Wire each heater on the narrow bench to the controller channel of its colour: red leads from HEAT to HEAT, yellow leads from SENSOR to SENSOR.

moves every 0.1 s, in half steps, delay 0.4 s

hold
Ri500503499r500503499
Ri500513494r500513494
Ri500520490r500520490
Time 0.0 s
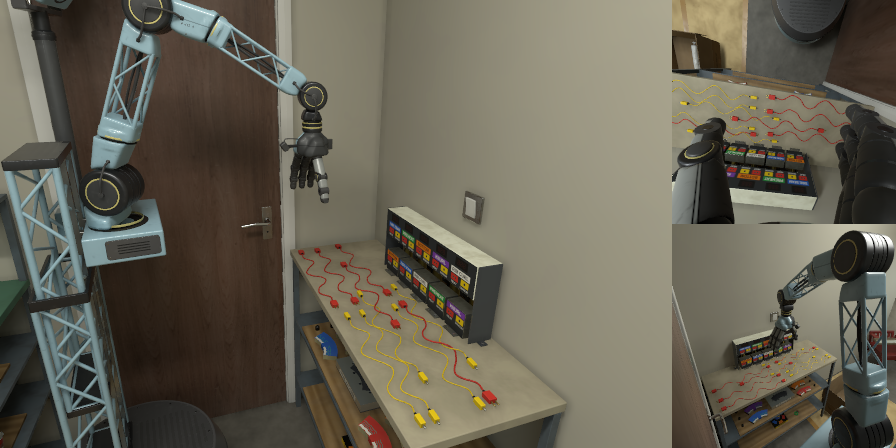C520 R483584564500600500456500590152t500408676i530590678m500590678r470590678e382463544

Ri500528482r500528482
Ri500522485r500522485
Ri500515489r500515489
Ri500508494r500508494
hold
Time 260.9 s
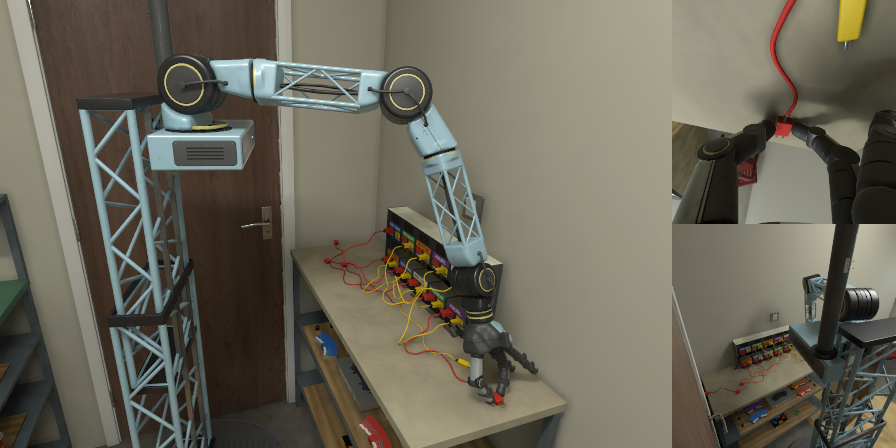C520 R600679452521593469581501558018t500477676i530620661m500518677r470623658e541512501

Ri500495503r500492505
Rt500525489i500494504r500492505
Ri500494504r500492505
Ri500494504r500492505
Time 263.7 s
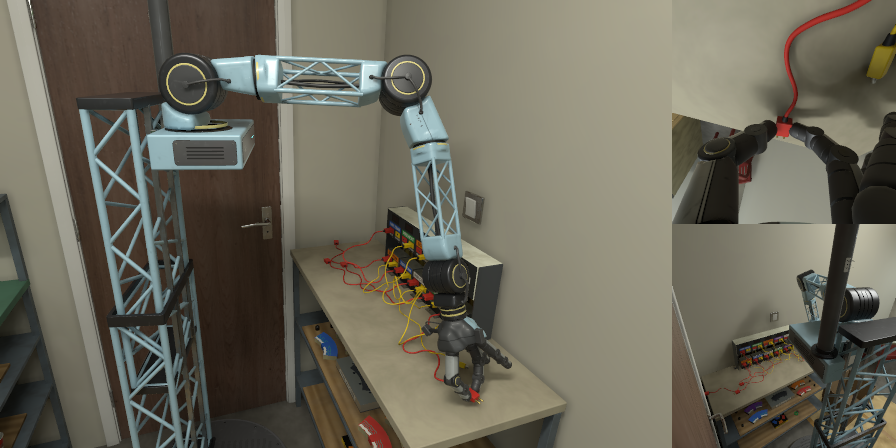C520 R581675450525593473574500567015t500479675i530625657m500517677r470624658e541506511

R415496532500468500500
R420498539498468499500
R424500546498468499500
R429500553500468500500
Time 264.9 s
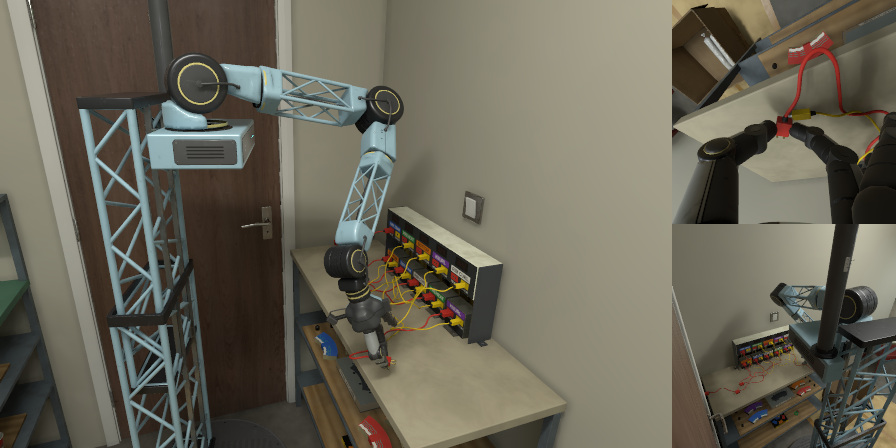C520 R532671477537593495513501599015t500479675i530625657m500517677r470624658e531525557

R483496584503468499500
R487494584501468498500
R490492587500468500500e452492570
R494490588502470501500e451488567
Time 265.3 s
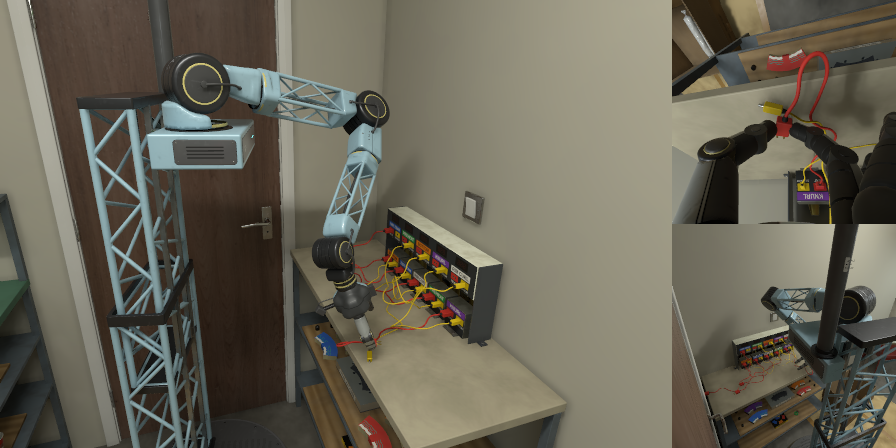C520 R525671495537593504489500599015t500479675i530625657m500517677r470624658e523529573

R499488588502476501500e456476558
R498480580500484500500
R479460543500492500500
R461438504
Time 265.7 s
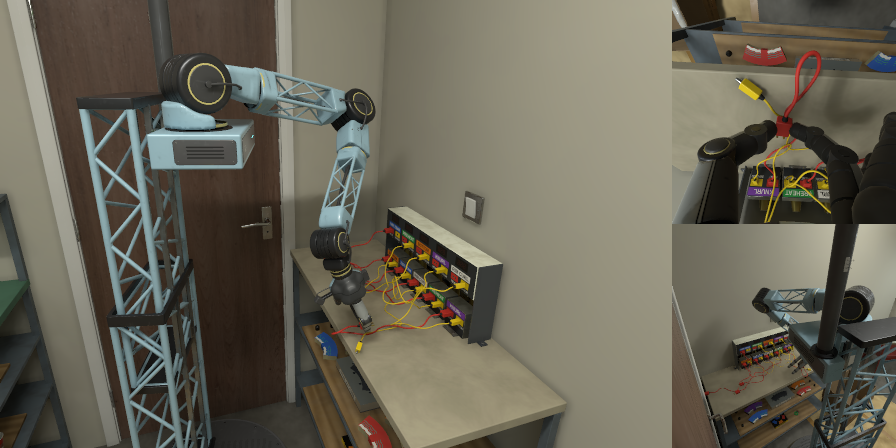C520 R522669516535593514463500593015t500479675i530625657m500517677r470624658e511527591

R456422486
R467412489
R499410506
R537414524e486394513
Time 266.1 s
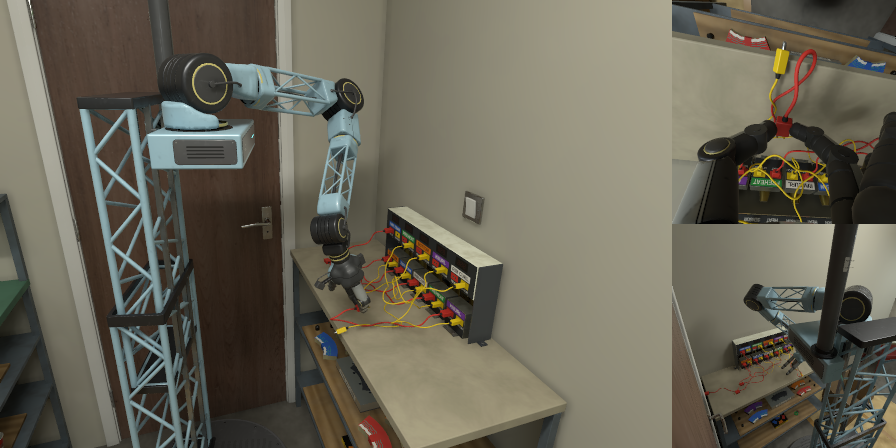C520 R519662527533593516456500590015t500479675i530625657m500517677r470624658e505521599

R573432534e484392509
R594452541e487408500
R604468544
R605478545
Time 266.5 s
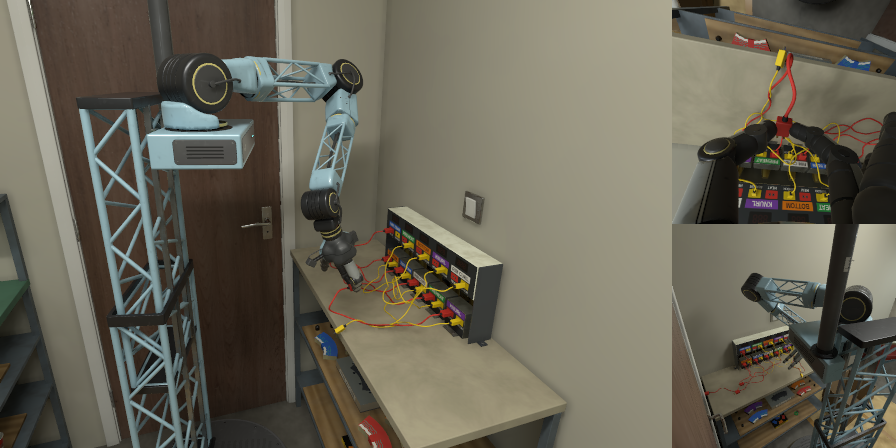C520 R516644527534593516456500590015t500479675i530625657m500517677r470624658e504507601

R606488543
R605496542e509470482
R594504536e509488487
R579510530
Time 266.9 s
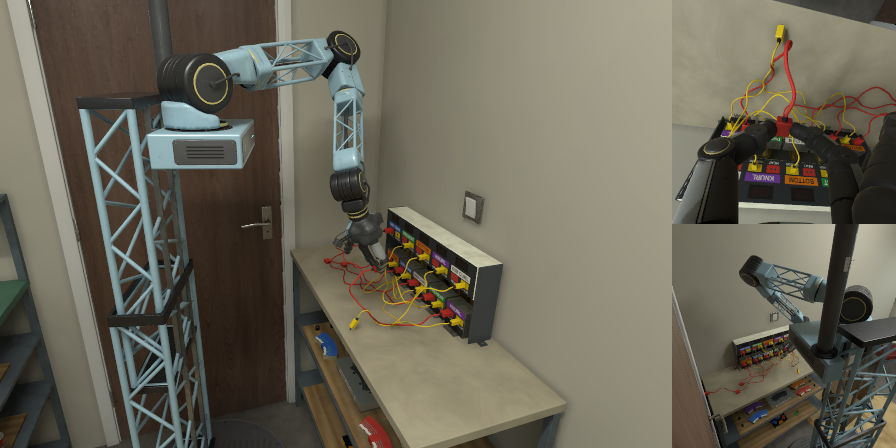C520 R536634536533593517456500590015t500479675i530625657m500517677r470624658e501487602

R561514521
R548512516
R533512511
R522508509
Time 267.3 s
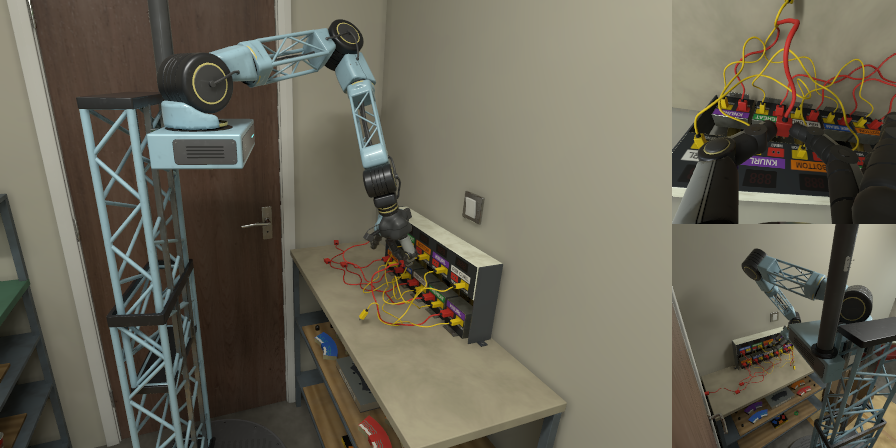C520 R559635545533593517456500590015t500479675i530625657m500517677r470624658e504479597

R513506505
R508504502
hold
hold
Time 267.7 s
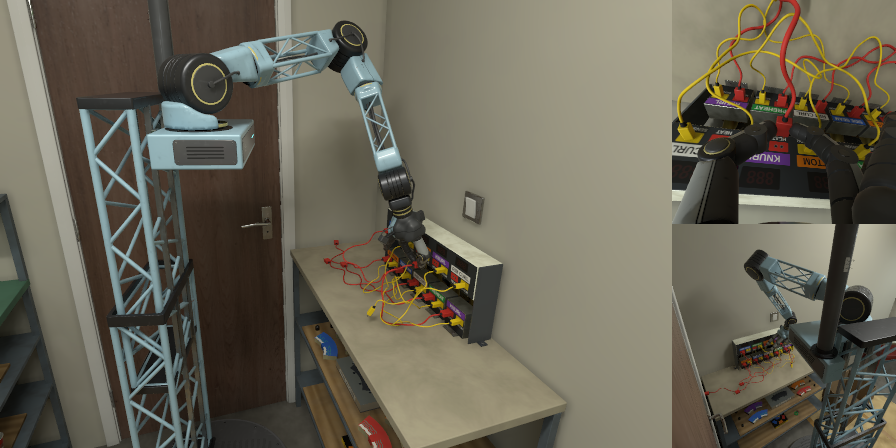C520 R567637548533593517456500590015t500479675i530625657m500517677r470624658e506481595

R499500502
hold
R500500500
hold
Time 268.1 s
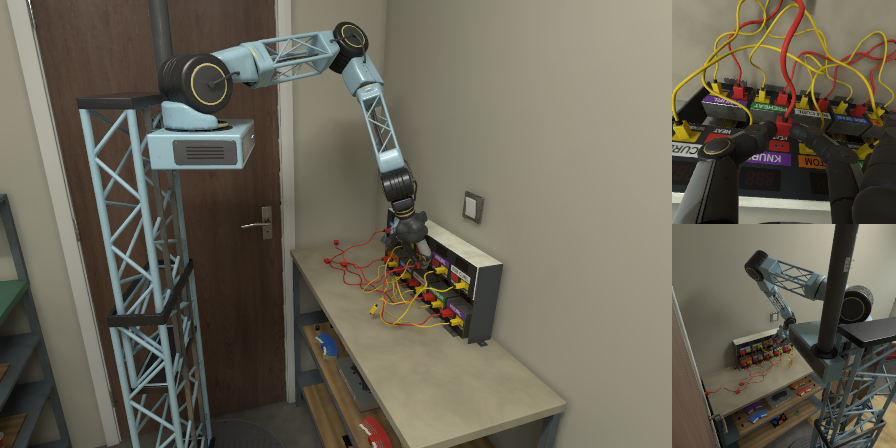C520 R568638548533593517456500590015t500479675i530625657m500517677r470624658e507481594

hold
hold
hold
hold
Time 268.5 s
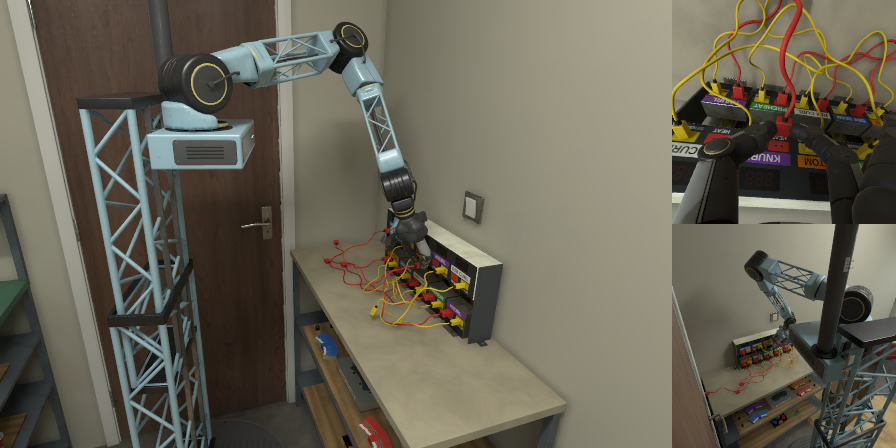C520 R568638549533593517456500590015t500479675i530625657m500517677r470624658e507481594

hold
hold
R510500503500498500500
R520500506500496500500
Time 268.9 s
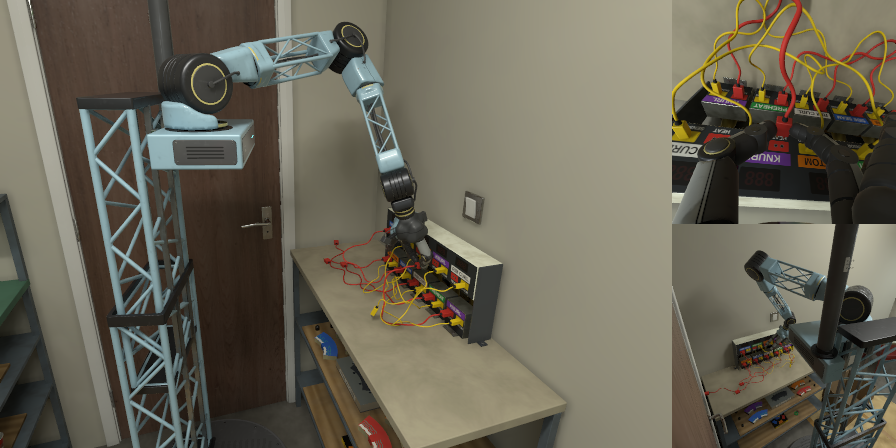C520 R568638549533593517456500590015t500479675i530625657m500517677r470624658e507481594

R525502509
R523502508500498500500
R523500508
R522498505e504506497
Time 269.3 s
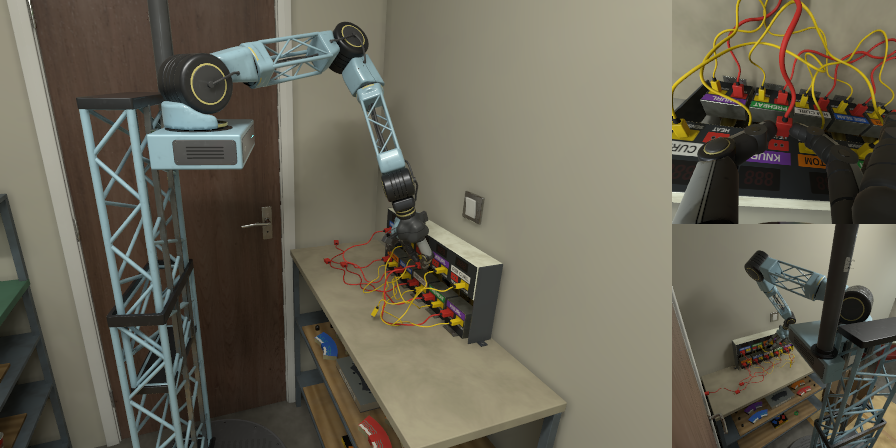C520 R569638549533593517455500589015t500479675i530625657m500517677r470624658e507481594

R520500506e504506497
R519502508e505504496
R523504508
R521506507
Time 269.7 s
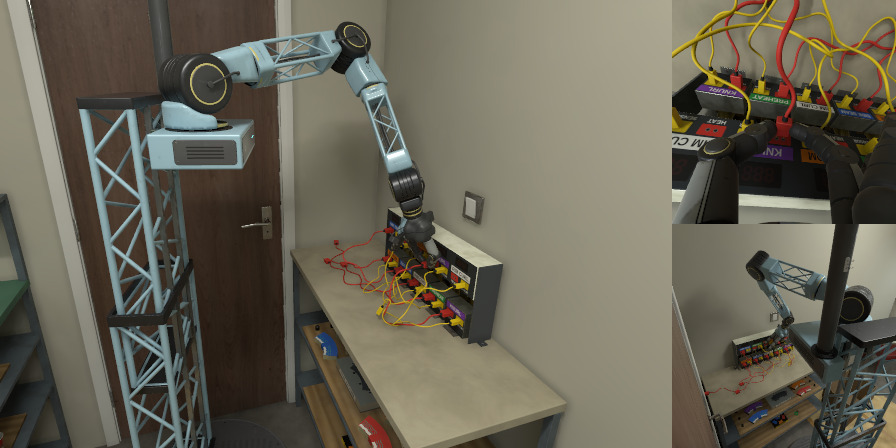C520 R575638551533593517454500589015t500479675i530625657m500517677r470624658e508481592

R525504509
R525506509
R521506507
hold
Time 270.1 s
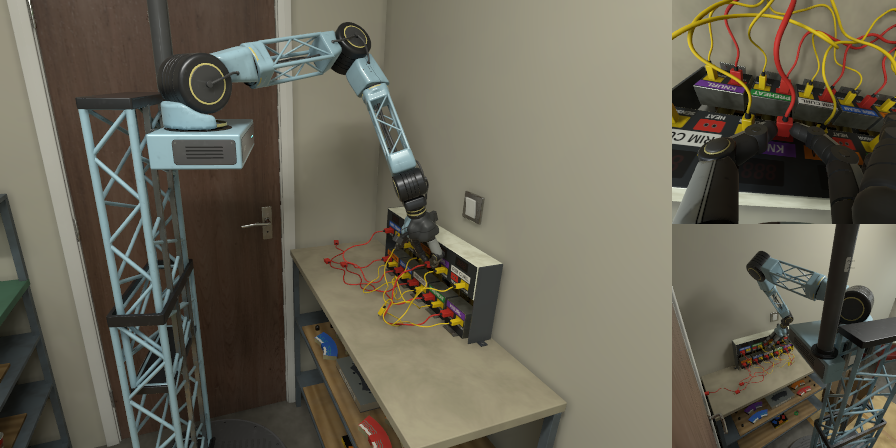C520 R577638552533593517454500589015t500480675i530625657m500518677r470624658e509482592

hold
R512504504
R504502502
R498502499
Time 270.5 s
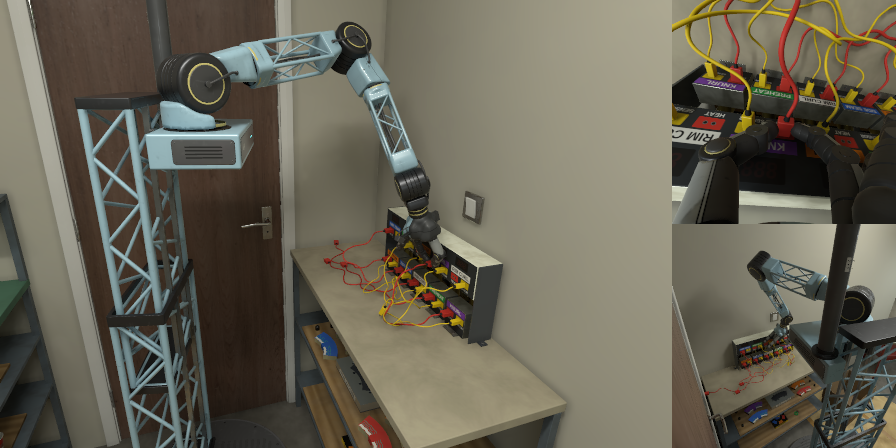C520 R578638552532593517454500589015t500481674i530625657m500519677r470624658e510482591

R492502498
R492500498
R491500495
hold
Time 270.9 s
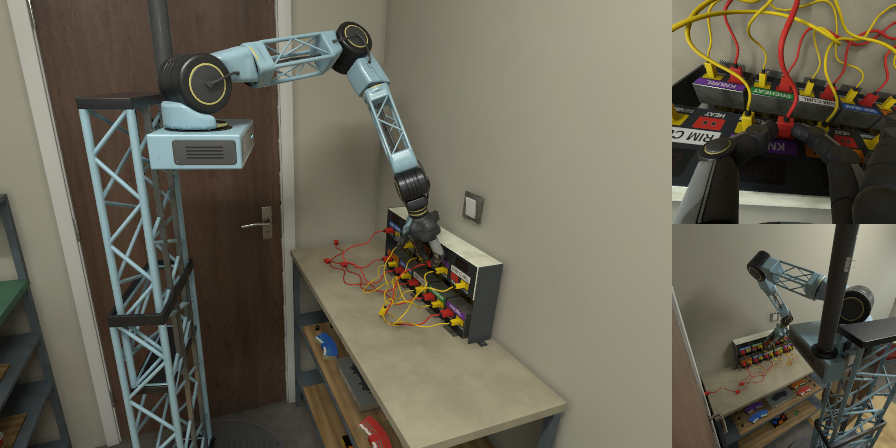C520 R578638552533593517454500589015t500481674i530625657m500519677r470624658e509481591

hold
Rt500501498i500501499m500488495r500503497
Rt500487500m500508499
Rt500486499m500506498r500503497
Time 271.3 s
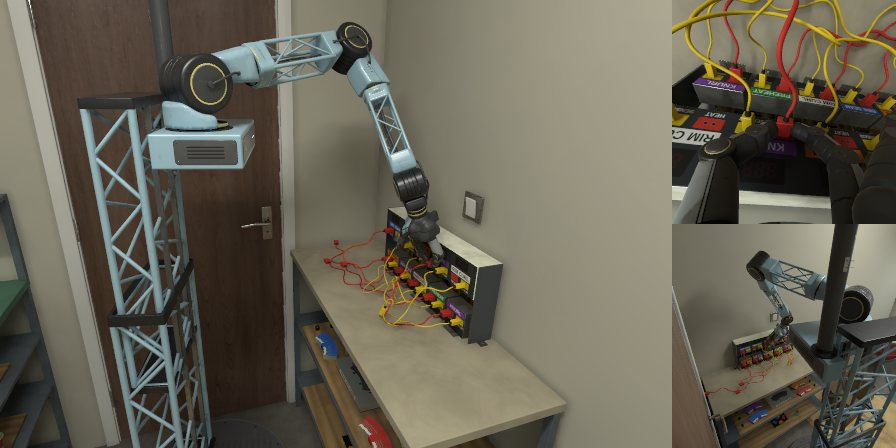C520 R578638552533593517454500589015t500480675i530625657m500519677r470624658e509481592

Rt500486499m500507498r500503497
Rt500496501m500506501
Rt500503502m500502502
Rt500508503m500499502
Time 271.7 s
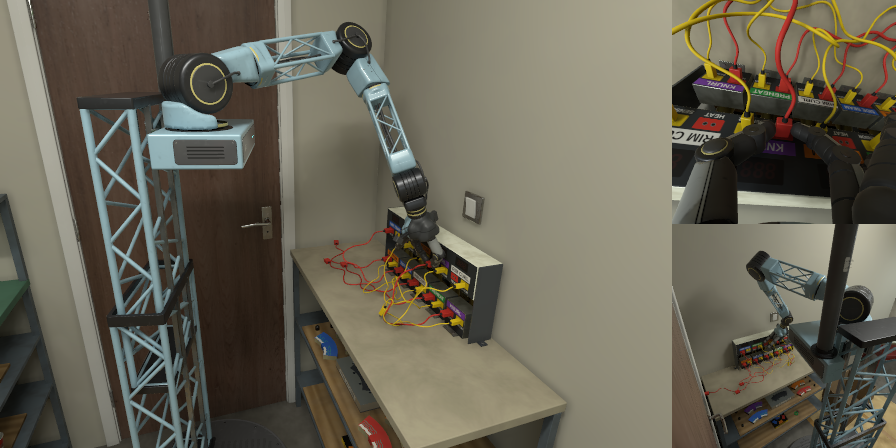C520 R577638552533593517454500589023t500475674i530626656m500521676r470624657e509481592

Rt500510503r500503497
Rt500505501m500498501
R499500502t500499500
Rt500496499
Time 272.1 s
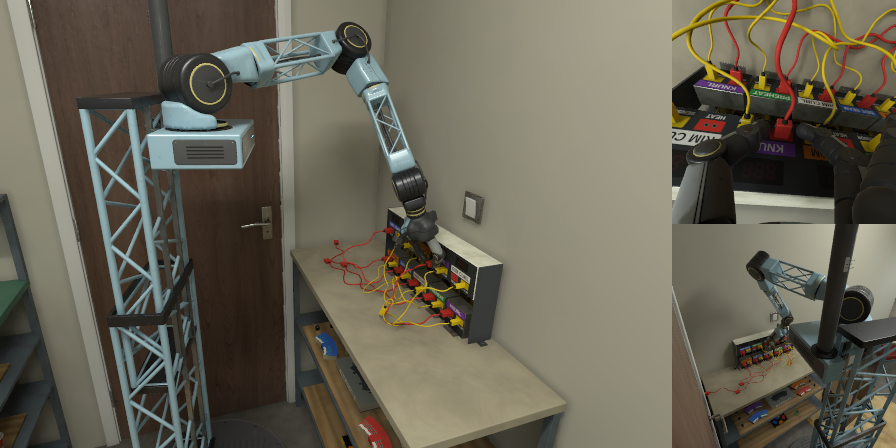C520 R577638552533593517454500589032t500471675i530626656m500526677r470625657e509481592

Rt500496499
R498498499t500501499i500499501m500499500r500499500
R493492496t500504499i500498501m500497499
R485482494t500511497i500495504m500487496r500498502
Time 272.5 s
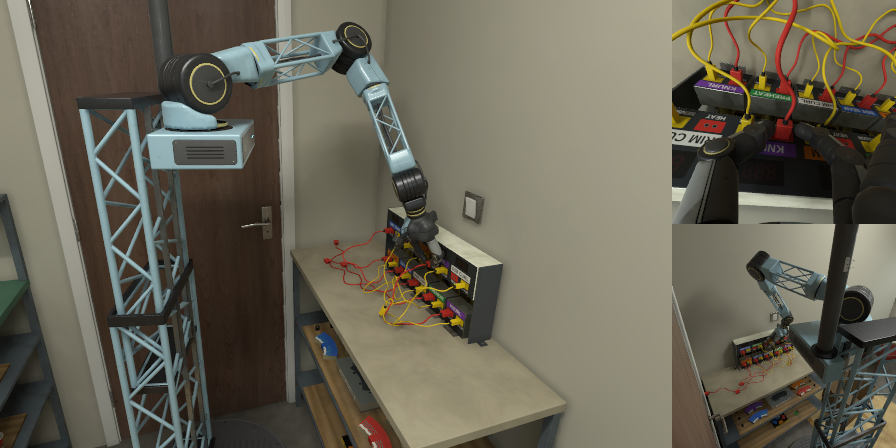C520 R577638552533593517454500589027t500474676i530626656m500525678r470625657e509481592

R475474491t500500501i500499500m500499500r500503497
R467470489t500507498i500498502m500489497r500503498
R461470488498496504500t500496501i500502498m500505502r500505496e486474506
R459472487495492509500t500497501i500502499e487472502
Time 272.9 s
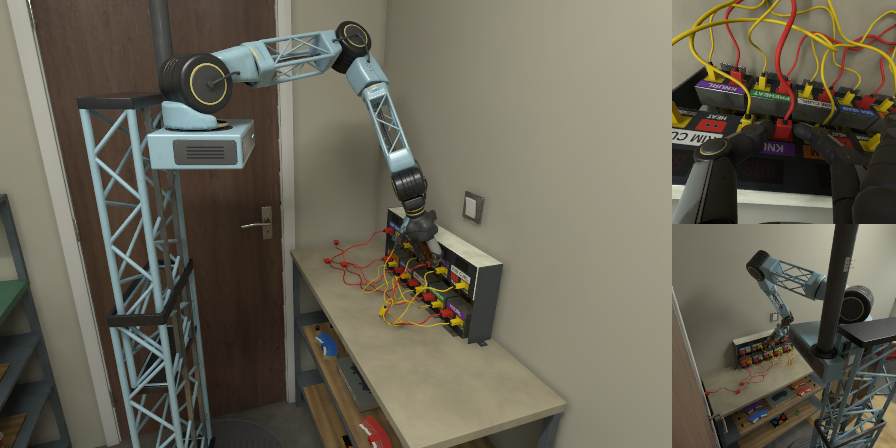C520 R575636551533593517454500589021t500477675i530623658m500521677r470620661e508480592

R460476490493486514500r500502498
R459480487489480517500r500501499
R459484487484474521500
R455488490480468525500r500503497
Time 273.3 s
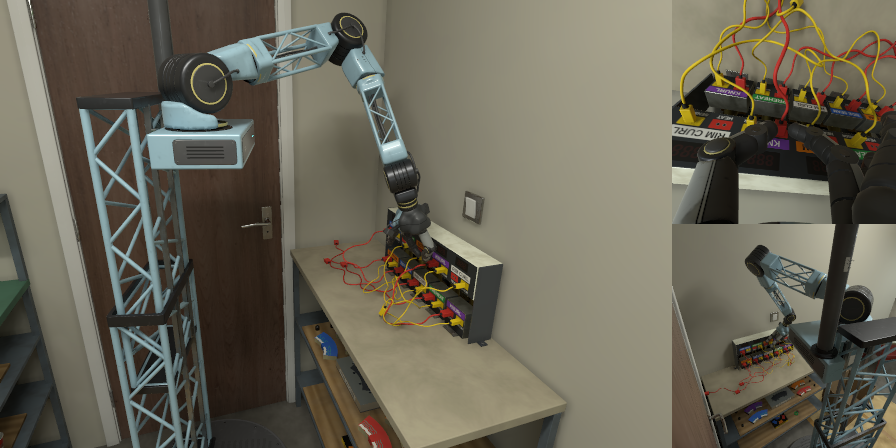C520 R567630549530594517451500587018t500478675i530624657m500519677r470624658e505473593

R456490493477462526500e478496520
R456494493474460527500e469512538
R455498494473460524500e460526549
R455502494473458522500e454536557
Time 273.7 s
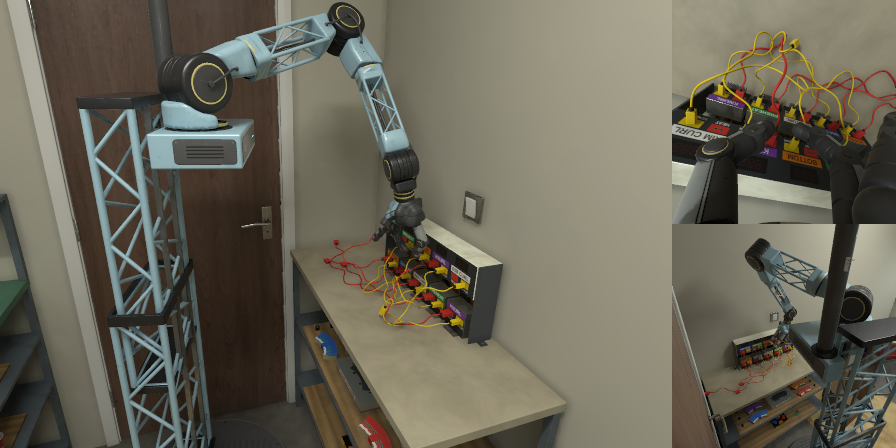C520 R557626546514598511435501576023t500476676i530625657m500522678r470623659e503467593

R454508496472456519500e447544562
R454514498473456517500e441550564
R453518500472456515500
R453522502471454512500
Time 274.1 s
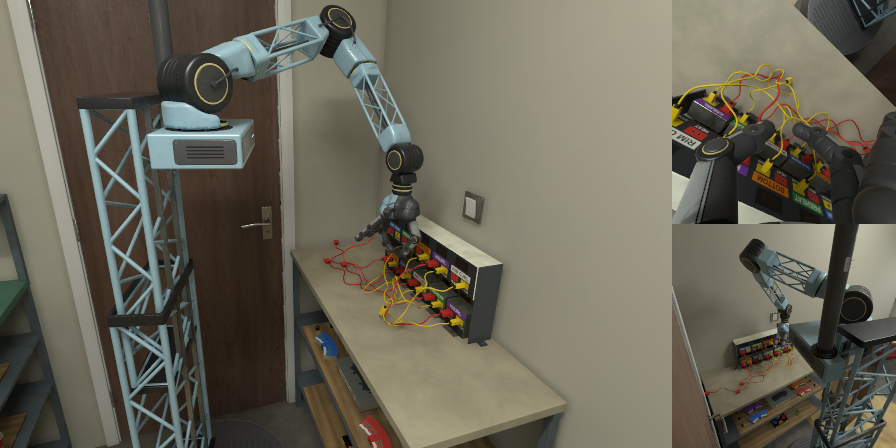C520 R548626545497600496417500556023t500476676i530625657m500522678r470623659e497469600

R457528504472454510500
R460534504474454507500
R463538505475452505500
R465542506476452503500
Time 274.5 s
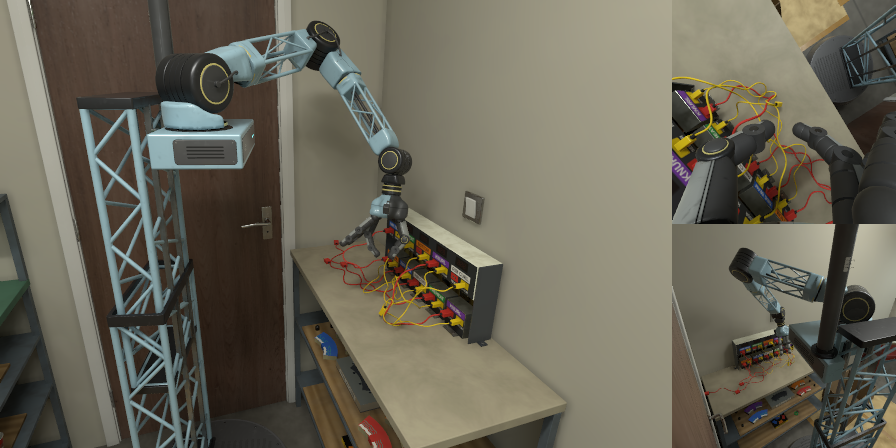C520 R537629544491595471402498522023t500476676i530625657m500522678r470623659e481481616

R469546506477452501500
R476548507479450498500
R483550507481450497500
R486552504481450497500
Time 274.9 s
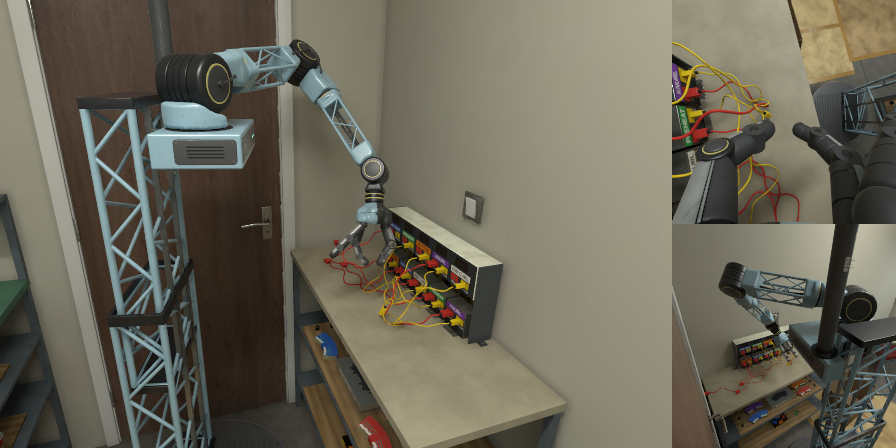C520 R529637544501588452401494487023t500476676i530625657m500522678r470623659e463495627

R492552502482450495500
R497552501485450494500
R501550498488452493500
R507550495491454495500
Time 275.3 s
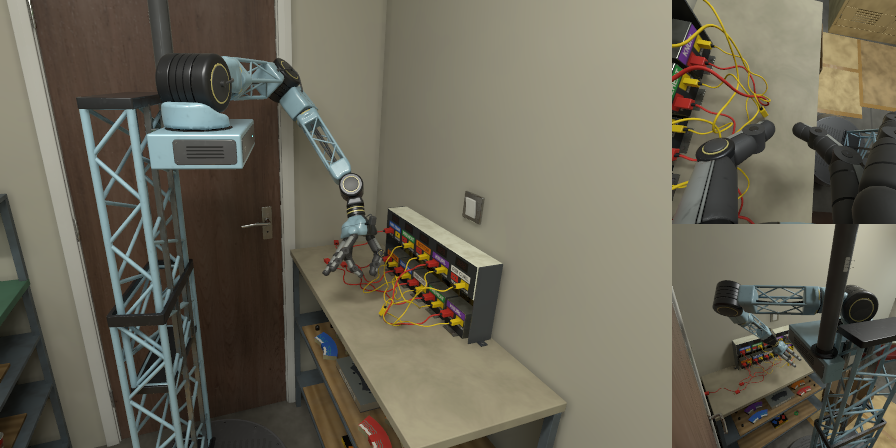C520 R525648545522580444413491452023t500476676i530625657m500522678r470623659e447510633

R511548492494462494500
R515544492496472495500e537534486
R511534492499482497500e526530489
R508524493501490498500e526520489
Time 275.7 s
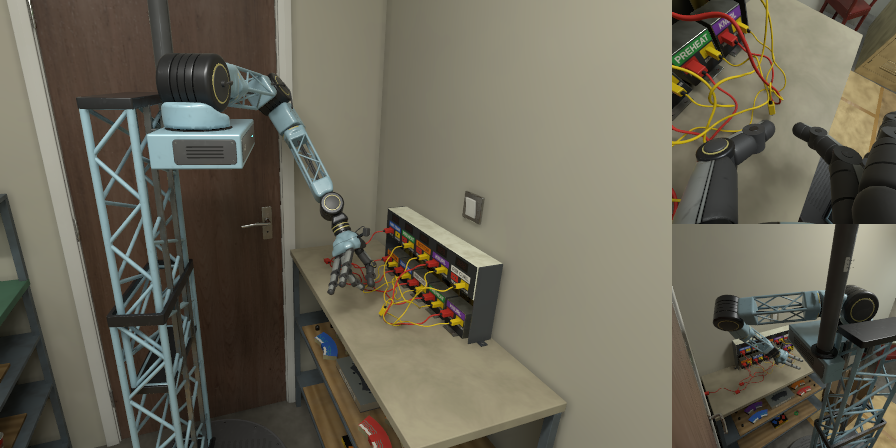C520 R526657545543573447432487428023t500476676i530625657m500522678r470622659e442518634

R510516494500494500500e520512492
R509510496e514508494
R504506497
R501504498
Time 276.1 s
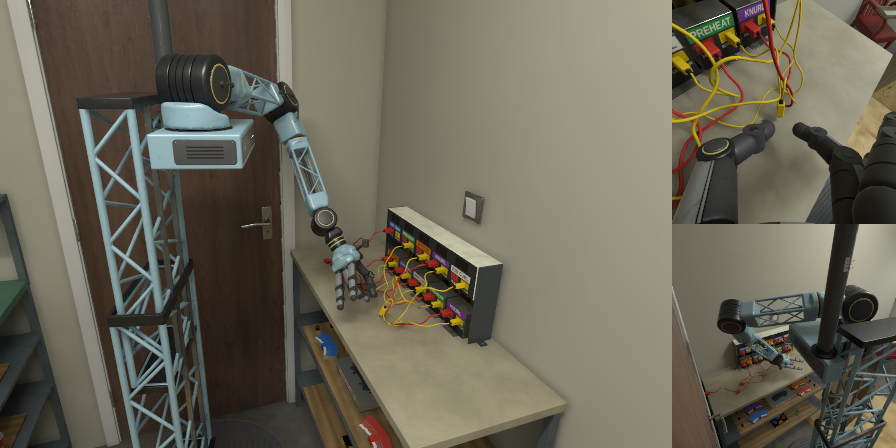C520 R529666544554571454447487416023t500476676i530625657m500522678r470622659e450525631

hold
hold
hold
R506502494
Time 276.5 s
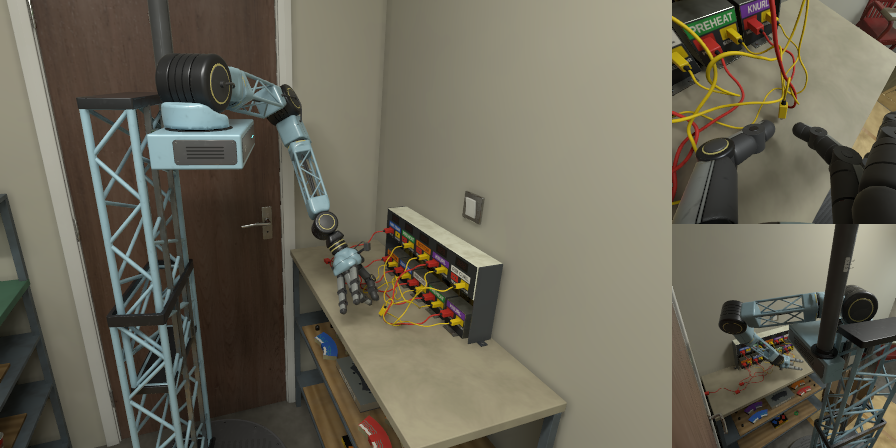C520 R530668543555571455448486416023t500476676i530625657m500522678r470622659e452527630

R513506489
R520510488
R523512487
R521512486
R520510483
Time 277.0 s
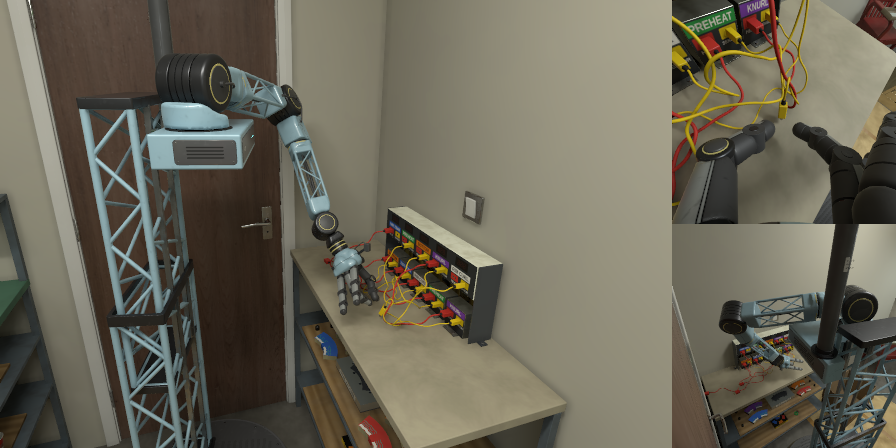C520 R531669542555571455448486416023t500476676i530625657m500522678r470622659e455527629

R518508487
R514506491
R507504495
R505502496
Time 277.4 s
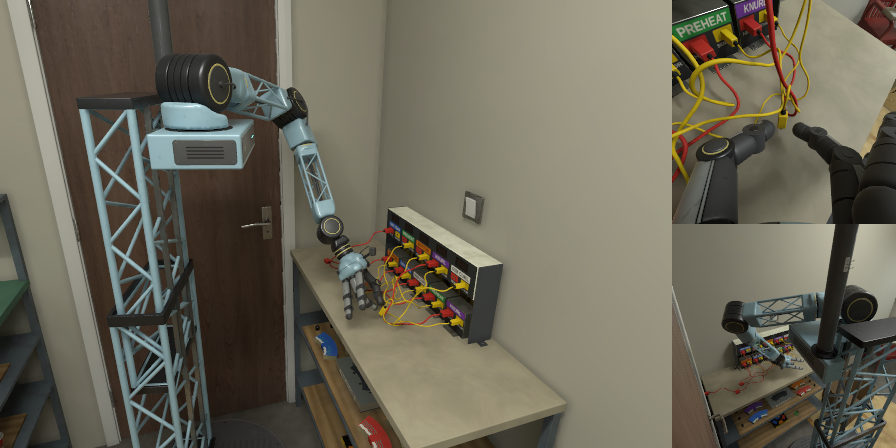C520 R536671540555571455448486416023t500476676i530625657m500522678r470622659e460530627

R502502496
hold
hold
hold
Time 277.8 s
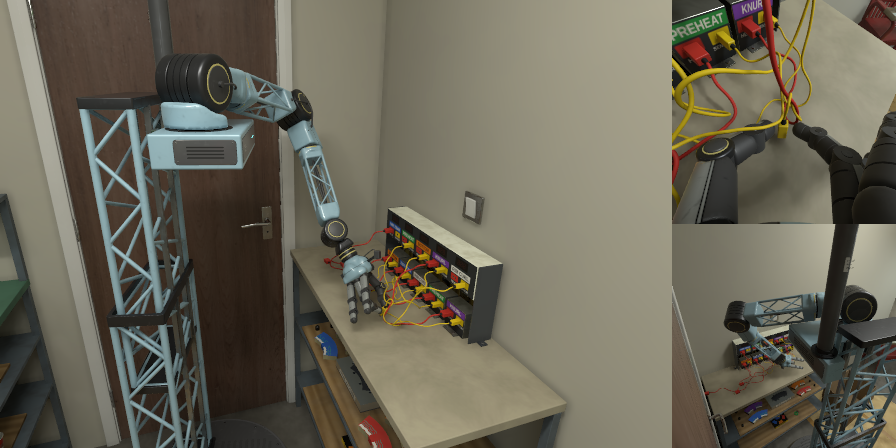C520 R538673538555571455448486416023t500476676i530625657m500522678r470622659e463530625

Rt500504500m500497500r500502498
Rt500505500m500496500
Rt500505500m500496500
Rt500505500m500496500
Rt500505500m500496500
Rm500496500
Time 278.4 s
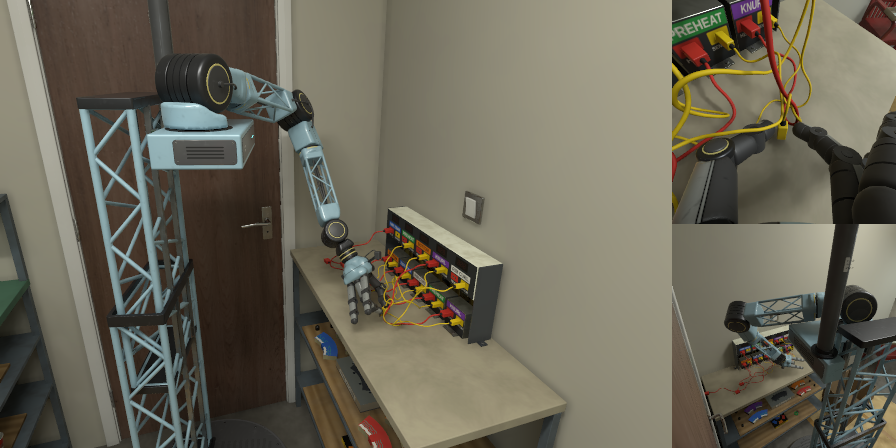C520 R539673538555571455448486416022t500476676i530625657m500522678r470622659e463531625

Rt500508497i500498501m500487495r500502498
Rt500517492i500495504m500473487r500498501
Rt500523488i500493506m500465480r500494505
Rt500521490i500492506m500468483r500493506
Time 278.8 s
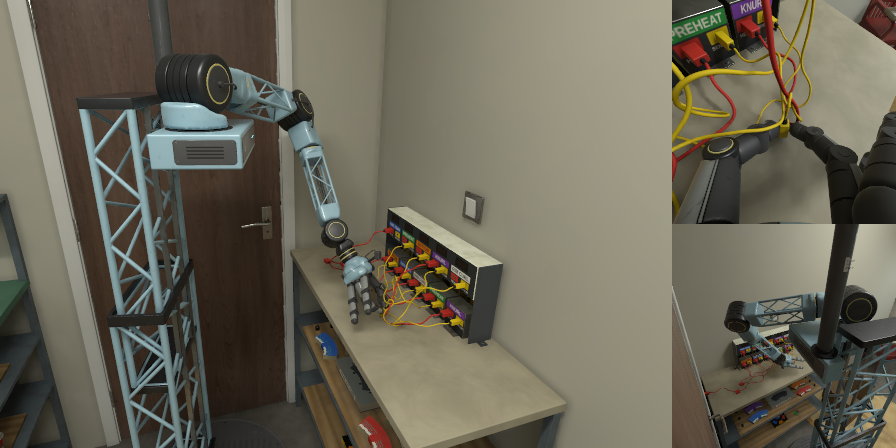C520 R539673538555571455448486416012t500482676i530625657m500517678r470621660e463531625

Rt500522490i500492506m500466482r500494504
Rt500523489i500492506m500464480r500495504
Rt500524488i500492505m500463479r500495503
Ri500492505r500494504
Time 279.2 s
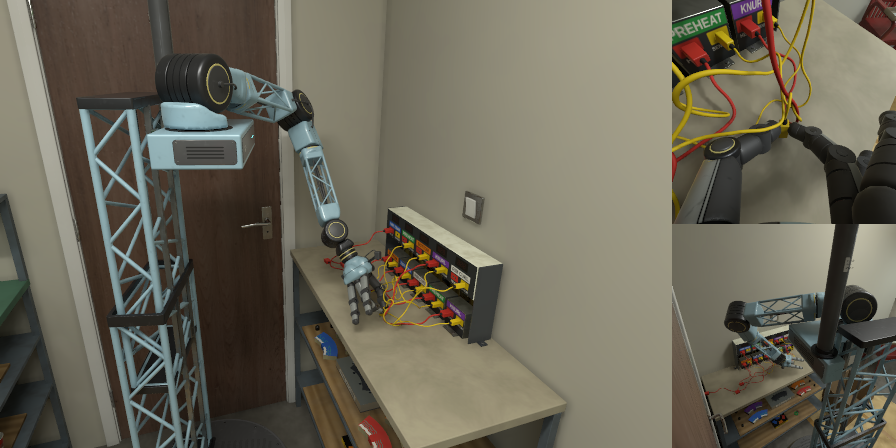C520 R539673538555571455448486416007t500484675i530620661m500515677r470615665e463531625

Ri500492505m500464480
Rt500523489i500492505r500495503
Ri500492505
hold
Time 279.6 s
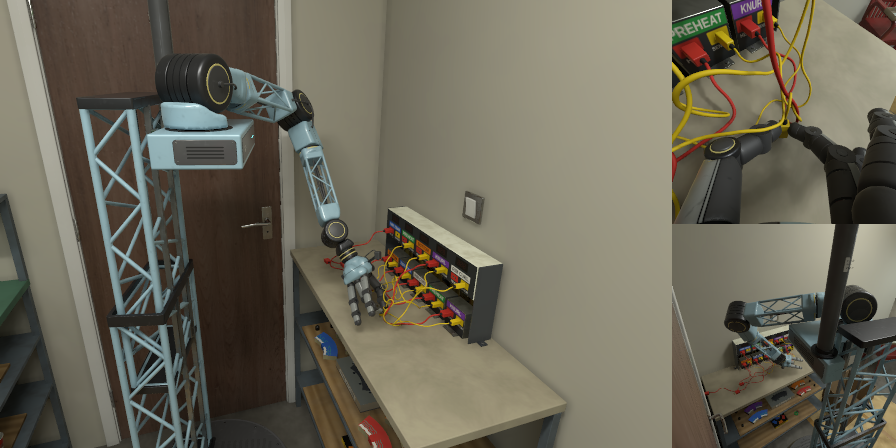C520 R539673538555571455448486416007t500485675i530609669m500515677r470609669e463531625

hold
Ri500513492r500511493
Ri500515491r500514491
Ri500515491
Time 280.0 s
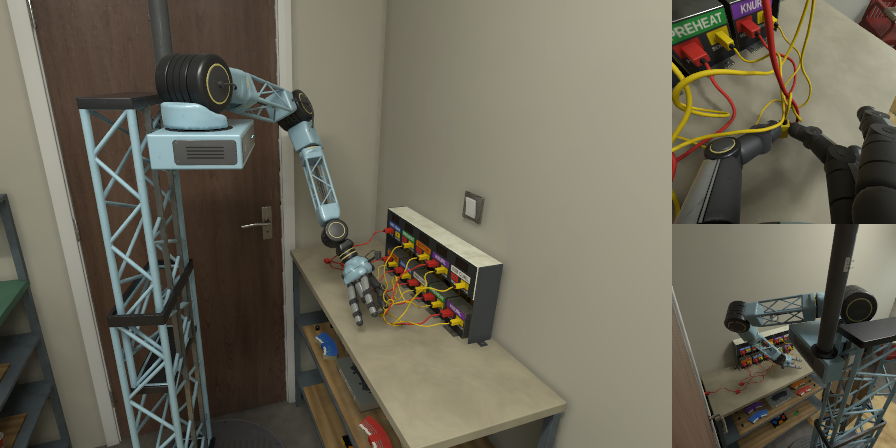C520 R539673538555571455448486416007t500485675i530600674m500515677r470603673e463531625

Ri500513490r500508494
Ri500509493r500505495
Rr500505495
Rr500505495
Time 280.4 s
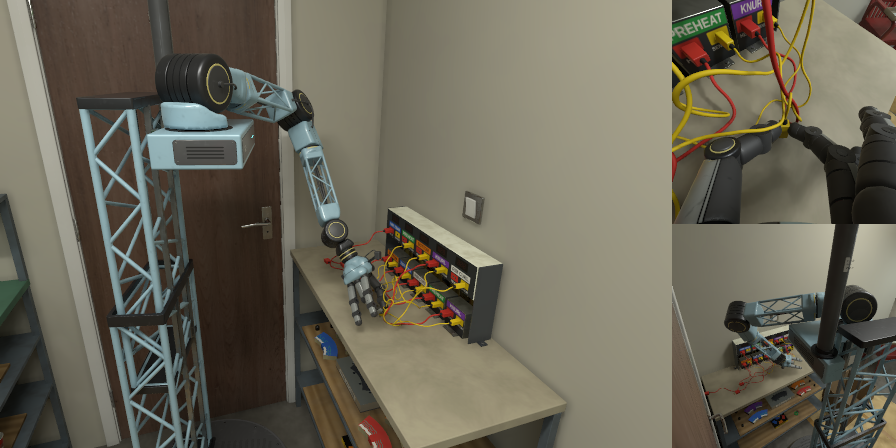C520 R539673538555571455448486416007t500485675i530608670m500515677r470611668e463531625

hold
hold
R495498502
R486498504
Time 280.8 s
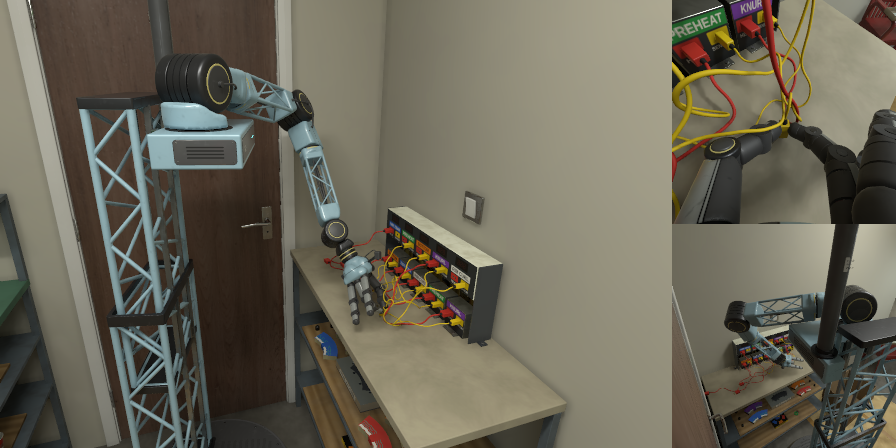C520 R539673538555571455448486416007t500485675i530620661m500515677r470616664e463531625

R477498510
R470496514
R464494517504502502500
R458494519504504505500
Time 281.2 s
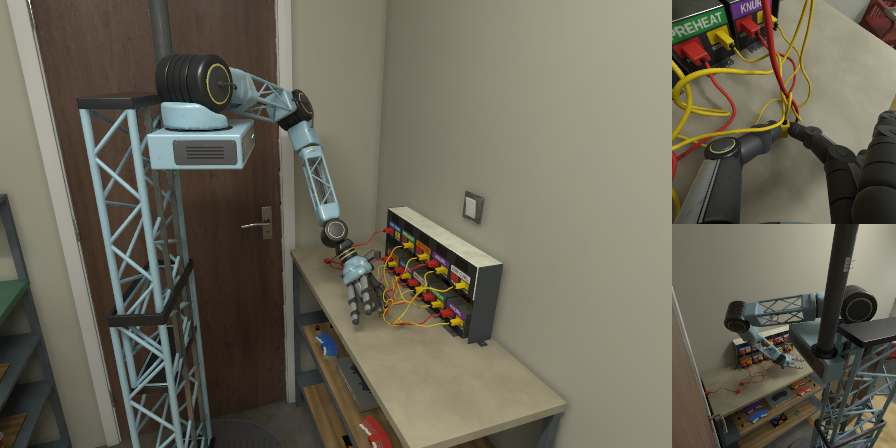C520 R537673538555571455448486416007t500485675i530621660m500515677r470617664e462530626

R457492520509508509500
R457488522514512512500
R458484523517516516500
R462482525518516517500
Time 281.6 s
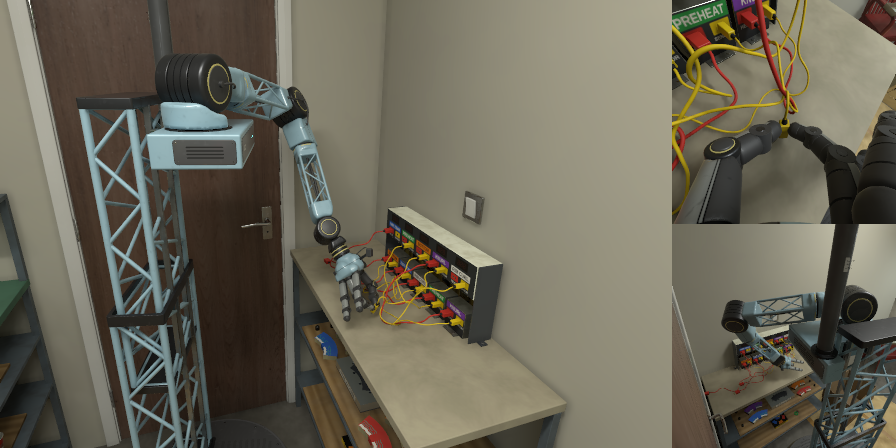C520 R529672542553572456447487416007t500485675i530621660m500515677r470617664e458526628

R464478529518514517500
R469476529518514514500
R478478525512512511500e543440471
R484482521510508507500e523454483
